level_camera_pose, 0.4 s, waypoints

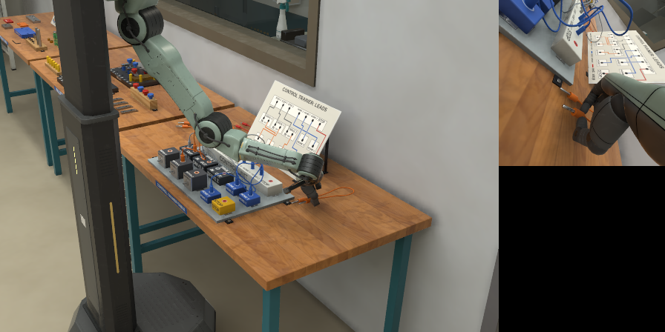R 232 1056 1879, 35 92 16, -23 -9 97, 1, tips 21 41 128, 24 68 131, 8 54 76, -13 52 68. Base. Camera 1078, 0 44 90, 100 -1 0
R558764720535592516477491597001t500500500i500500500m500500500r500500500 B500500500

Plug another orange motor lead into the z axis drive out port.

R558762720535592517477491597000t502511496i501490495
